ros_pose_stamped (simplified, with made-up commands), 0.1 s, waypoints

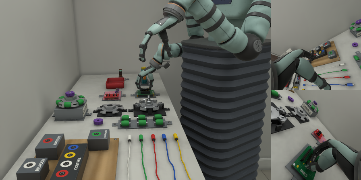R 292 -206 38, 0 0 -100, 88 -47 0, 33, tips 13 17 104, 18 62 105, 3 62 105. L 520 214 280, 0 0 -100, -100 0 0, 81, tips 13 10 103, 18 -89 104, 3 -90 105. Base. Camera 955 832 409, -48 -83 -29, -86 51 -3
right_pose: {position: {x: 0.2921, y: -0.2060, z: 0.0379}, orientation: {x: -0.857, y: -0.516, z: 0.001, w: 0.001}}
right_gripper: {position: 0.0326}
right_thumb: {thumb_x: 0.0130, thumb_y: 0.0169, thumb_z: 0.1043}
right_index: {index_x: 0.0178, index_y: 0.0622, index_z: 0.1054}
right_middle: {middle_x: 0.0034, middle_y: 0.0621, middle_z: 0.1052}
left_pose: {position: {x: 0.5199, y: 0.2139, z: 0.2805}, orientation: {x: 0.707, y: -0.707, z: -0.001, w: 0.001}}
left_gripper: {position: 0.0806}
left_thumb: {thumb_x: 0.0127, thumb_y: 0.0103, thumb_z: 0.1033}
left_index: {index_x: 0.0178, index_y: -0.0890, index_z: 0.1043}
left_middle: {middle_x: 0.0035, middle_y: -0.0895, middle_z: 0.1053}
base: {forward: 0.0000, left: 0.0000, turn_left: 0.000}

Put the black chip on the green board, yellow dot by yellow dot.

right_pose: {position: {x: 0.2918, y: -0.2067, z: 0.0355}, orientation: {x: -0.857, y: -0.516, z: 0.002, w: 0.001}}
right_gripper: {position: 0.0183}
right_thumb: {thumb_x: 0.0137, thumb_y: 0.0277, thumb_z: 0.1025}
right_index: {index_x: 0.0176, index_y: 0.0553, index_z: 0.1044}
right_middle: {middle_x: 0.0035, middle_y: 0.0584, middle_z: 0.1043}
left_pose: {position: {x: 0.5204, y: 0.2134, z: 0.2805}, orientation: {x: 0.707, y: -0.707, z: -0.001, w: 0.001}}
base: {forward: 0.0002, left: 0.0003, turn_left: 0.001}
